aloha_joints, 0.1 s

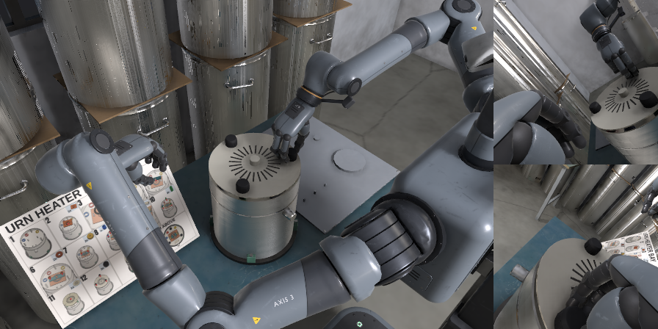R joints 97 64 -84 129 105 -42 -4, 432 31 284, 0 -1 -100, 8 100 -1, 23, tips 16 27 123, 25 68 125, 6 65 124, -13 41 58. L joints 26 63 16 92 116 -99 -48, 523 366 373, 10 -33 -94, -26 90 -34, 20, tips 17 -29 123, 25 -65 125, 6 -65 124, -14 -66 121. Torso joints 624. Base. Camera -51 625 991, 52 -48 -70, -67 -74 0
[0.448, 1.103, 0.288, 1.606, 2.020, -1.723, -0.830, 0.21, 0.017, -0.029, 0.123, 0.025, -0.065, 0.125, 0.006, -0.065, 0.124, -0.014, -0.066, 0.121, 1.686, 1.119, -1.470, 2.251, 1.830, -0.736, -0.073, 0.24, 0.016, 0.027, 0.123, 0.025, 0.068, 0.125, 0.006, 0.065, 0.124, -0.013, 0.041, 0.058, 0.624, 0.000, 0.000, 0.000]

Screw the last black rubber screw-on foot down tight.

[0.447, 1.103, 0.288, 1.606, 2.019, -1.723, -0.831, 0.21, 0.017, -0.028, 0.124, 0.025, -0.065, 0.125, 0.006, -0.065, 0.124, -0.015, -0.065, 0.121, 1.744, 1.161, -1.590, 2.379, 1.414, -0.681, 0.550, 0.08, 0.019, 0.037, 0.121, 0.025, 0.062, 0.123, 0.006, 0.062, 0.122, -0.013, 0.042, 0.058, 0.624, 0.000, 0.000, 0.000]
